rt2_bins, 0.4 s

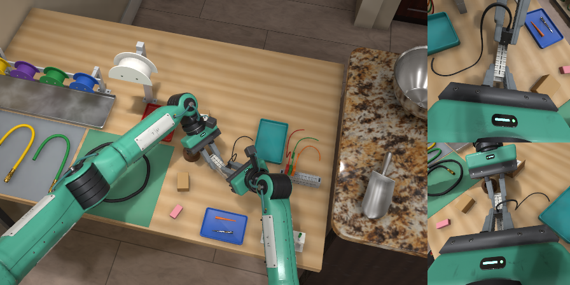R 725 -47 66, 32 73 -60, 92 -40 1, 17. L 747 1 22, -28 -65 -70, -91 40 -1, 20. Camera 115 -254 1269, 48 20 -86, 41 -91 1

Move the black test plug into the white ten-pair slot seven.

0 128 128 129 128 128 128 255 128 128 128 128 128 128 255
